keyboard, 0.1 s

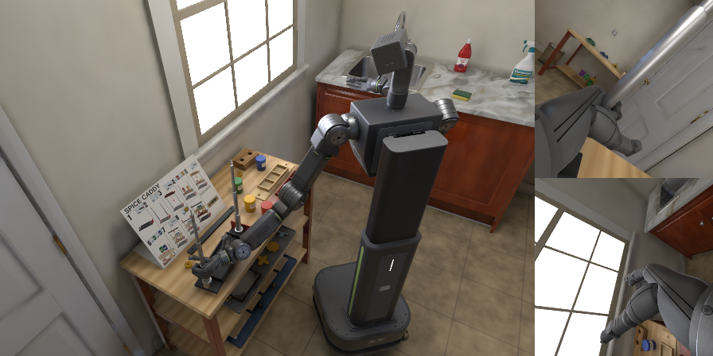R 346 724 1539, -98 -9 15, 10 41 91, 81, tips 13 -10 103, 18 89 104, 3 90 105, -11 90 102, -24 88 86. L -333 1083 794, -99 4 12, 12 0 99, 16, tips 12 -5 105, 17 -34 56, 4 -33 56, -9 -29 53, -18 -31 55. Base. Camera 1217, -3 64 76, 100 4 0

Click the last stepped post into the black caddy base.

L> f3 z3
